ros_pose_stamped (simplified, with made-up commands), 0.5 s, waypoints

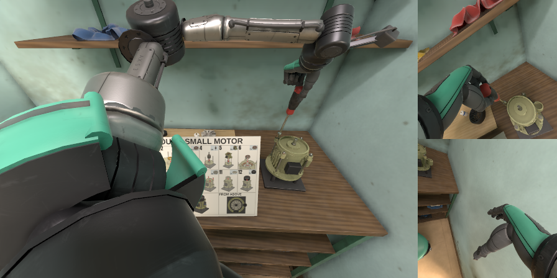R 258 -377 481, 0 0 -100, 99 14 0, 96, tips 15 -12 123, 21 106 124, 4 106 125, -13 107 122, -28 104 102. L 542 299 389, 24 3 -97, -64 -75 -18, 14, tips 12 -26 124, 15 -66 125, 7 -45 63, -10 -43 56, -22 -42 51. Base. Head 57 39. Camera 50 71 581, 42 65 -63, 84 -55 -1
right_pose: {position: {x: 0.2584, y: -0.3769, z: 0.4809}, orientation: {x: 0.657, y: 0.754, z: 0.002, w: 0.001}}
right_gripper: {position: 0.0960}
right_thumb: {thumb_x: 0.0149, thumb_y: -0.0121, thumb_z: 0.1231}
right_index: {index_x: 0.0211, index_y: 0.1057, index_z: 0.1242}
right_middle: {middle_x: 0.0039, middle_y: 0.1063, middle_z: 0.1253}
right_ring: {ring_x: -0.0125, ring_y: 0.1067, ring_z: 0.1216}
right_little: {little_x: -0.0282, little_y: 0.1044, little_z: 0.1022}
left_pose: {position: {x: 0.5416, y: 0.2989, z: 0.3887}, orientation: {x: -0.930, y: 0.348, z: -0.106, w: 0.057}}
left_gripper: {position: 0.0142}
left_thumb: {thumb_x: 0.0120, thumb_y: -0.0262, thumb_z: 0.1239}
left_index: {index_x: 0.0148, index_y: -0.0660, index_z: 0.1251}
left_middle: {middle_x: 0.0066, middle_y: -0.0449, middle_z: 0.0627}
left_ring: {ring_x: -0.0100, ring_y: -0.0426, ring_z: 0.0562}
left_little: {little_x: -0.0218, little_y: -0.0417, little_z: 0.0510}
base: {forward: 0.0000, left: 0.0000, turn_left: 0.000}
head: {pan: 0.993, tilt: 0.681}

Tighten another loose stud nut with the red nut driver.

right_pose: {position: {x: 0.2595, y: -0.3765, z: 0.4808}, orientation: {x: 0.657, y: 0.754, z: 0.002, w: 0.001}}
left_pose: {position: {x: 0.5424, y: 0.3008, z: 0.3854}, orientation: {x: -0.855, y: 0.511, z: -0.081, w: 0.043}}
left_gripper: {position: 0.0000}
left_thumb: {thumb_x: 0.0182, thumb_y: -0.0641, thumb_z: 0.1080}
left_index: {index_x: 0.0219, index_y: -0.0300, index_z: 0.1072}
left_middle: {middle_x: 0.0065, middle_y: -0.0452, middle_z: 0.0634}
left_ring: {ring_x: -0.0105, ring_y: -0.0424, ring_z: 0.0568}
left_little: {little_x: -0.0213, little_y: -0.0411, little_z: 0.0515}
base: {forward: 0.0005, left: -0.0004, turn_left: 0.000}
head: {pan: 0.992, tilt: 0.681}
